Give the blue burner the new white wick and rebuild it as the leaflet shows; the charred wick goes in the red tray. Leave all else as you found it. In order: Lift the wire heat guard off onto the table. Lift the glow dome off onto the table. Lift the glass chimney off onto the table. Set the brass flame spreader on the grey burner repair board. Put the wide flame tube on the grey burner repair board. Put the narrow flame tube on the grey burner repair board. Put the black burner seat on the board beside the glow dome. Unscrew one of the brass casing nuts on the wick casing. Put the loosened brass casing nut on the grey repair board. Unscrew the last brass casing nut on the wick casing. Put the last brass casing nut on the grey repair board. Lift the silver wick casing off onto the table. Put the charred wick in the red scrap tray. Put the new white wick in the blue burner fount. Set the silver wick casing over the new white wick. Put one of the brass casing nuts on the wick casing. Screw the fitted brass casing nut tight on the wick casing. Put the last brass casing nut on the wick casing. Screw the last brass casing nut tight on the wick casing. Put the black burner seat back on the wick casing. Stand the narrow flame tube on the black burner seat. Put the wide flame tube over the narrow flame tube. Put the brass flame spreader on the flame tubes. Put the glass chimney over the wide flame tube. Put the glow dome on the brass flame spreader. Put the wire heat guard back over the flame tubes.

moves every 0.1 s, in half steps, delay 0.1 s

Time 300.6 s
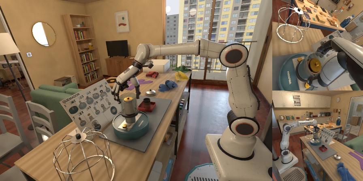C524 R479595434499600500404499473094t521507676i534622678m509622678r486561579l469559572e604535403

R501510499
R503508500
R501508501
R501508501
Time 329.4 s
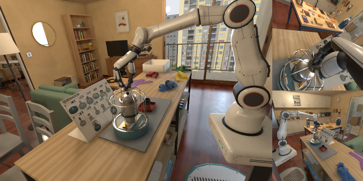C524 R479574434500600500404500473006t522550677i534577678m509577678r485561579l469559572e601496404

Rt500508497i499496498m500496498
Rt500500499i500501500m500501500
R503496500t500499500
Rt500499500i500502500m500502500
Rt500499500i500502500m500502500
R503494500t500497500i500503500m500503500
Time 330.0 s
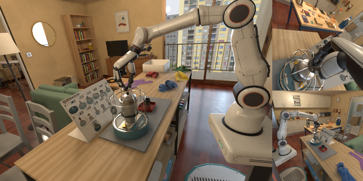C524 R479574434500600500404500473011t522547677i534579678m509579679r485561579l469559572e601496404

R503478500t500492500i500511500m500513500r500500504l500499502
R503458500t500488500i500515500m500517499r500499506l501497507
R510434504t500485500i500517500m500517499r501495507l501498505
R522422512i500512500m500511500r500497507l501498507
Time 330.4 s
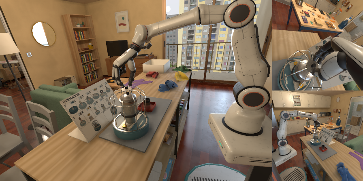C524 R479568434500600499404500473035t522537677i534593678m509594678r485560585l469557577e603496404

R548436527t500496500r500501505l501499506
R576462542r500501505l501499505
R592484551
R598494553l501500501
